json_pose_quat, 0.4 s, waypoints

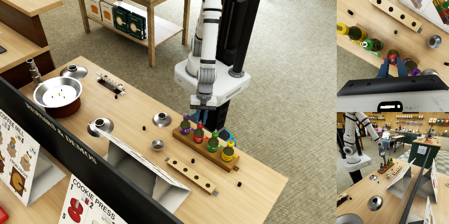R 355 294 163, 19 17 -97, 71 -70 1, 21. Camera 1032 822 1086, -47 -52 -72, -76 66 2
{"arm": {"position": [0.355, 0.294, 0.163], "rotation": [0.045, -0.915, -0.383, -0.120], "gripper": 0.021}}

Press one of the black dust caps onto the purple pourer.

{"arm": {"position": [0.357, 0.292, 0.193], "rotation": [0.046, -0.916, -0.381, -0.122], "gripper": 0.031}}
